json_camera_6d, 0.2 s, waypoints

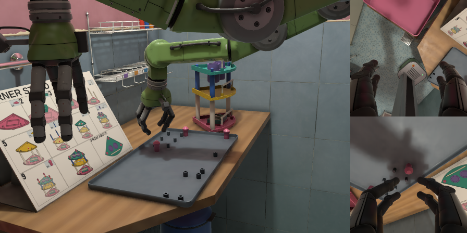R -68 34 1100, -8 85 52, -91 15 -39, 36, tips 19 -26 147, 18 26 147, -18 26 147, -18 -27 146. L -178 3 536, 4 96 27, -10 -27 96, 126, tips 18 74 147, 18 -74 147, -18 -74 147, -18 74 147. Base. Camera 409, -4 -96 -27
{"right": {"position": [-0.068, 0.034, 1.100], "rotation": [0.410, 0.505, -0.759, -0.908, 0.150, -0.391], "gripper": 0.036, "thumb": [0.019, -0.026, 0.147], "index": [0.018, 0.026, 0.147], "middle": [-0.018, 0.026, 0.147], "ring": [-0.018, -0.027, 0.146]}, "left": {"position": [-0.178, 0.003, 0.536], "rotation": [-0.994, 0.061, -0.087, -0.100, -0.266, 0.959], "gripper": 0.126, "thumb": [0.018, 0.074, 0.147], "index": [0.018, -0.074, 0.147], "middle": [-0.018, -0.074, 0.147], "ring": [-0.018, 0.074, 0.147]}, "base": [0.000, 0.000, 0.000]}

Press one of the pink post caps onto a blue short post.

{"right": {"position": [-0.070, 0.042, 1.102], "rotation": [0.413, 0.507, -0.756, -0.906, 0.144, -0.398], "gripper": 0.036, "thumb": [0.019, -0.026, 0.146], "index": [0.018, 0.026, 0.147], "middle": [-0.018, 0.026, 0.147], "ring": [-0.018, -0.027, 0.146]}, "left": {"position": [-0.177, 0.003, 0.537], "rotation": [-0.994, 0.062, -0.087, -0.100, -0.266, 0.959], "gripper": 0.126, "thumb": [0.018, 0.074, 0.147], "index": [0.018, -0.074, 0.147], "middle": [-0.018, -0.074, 0.147], "ring": [-0.018, 0.074, 0.147]}, "base": [0.000, 0.000, 0.000]}
